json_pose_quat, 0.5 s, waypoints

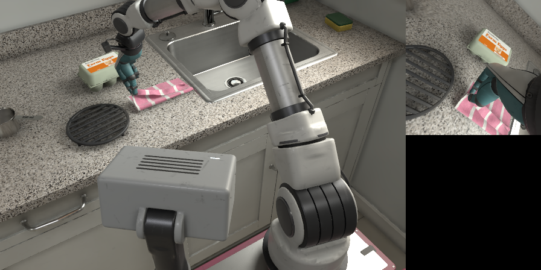R 919 16 961, -38 -4 -93, 92 13 -38, 0, tips 15 39 123, 17 53 124, 6 45 63, -10 43 56. Camera -6 271 1625, 65 -34 -68, -49 -87 -4
{"arm": {"position": [0.919, 0.016, 0.961], "rotation": [0.132, -0.643, -0.741, 0.142], "gripper": 0.000, "thumb": [0.015, 0.039, 0.123], "index": [0.017, 0.053, 0.124], "middle": [0.006, 0.045, 0.063], "ring": [-0.010, 0.043, 0.056]}}

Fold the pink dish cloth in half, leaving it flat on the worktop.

{"arm": {"position": [0.931, 0.018, 0.940], "rotation": [0.141, -0.666, -0.717, 0.152], "index": [0.016, 0.055, 0.124], "middle": [0.006, 0.044, 0.070], "ring": [-0.010, 0.042, 0.062]}}
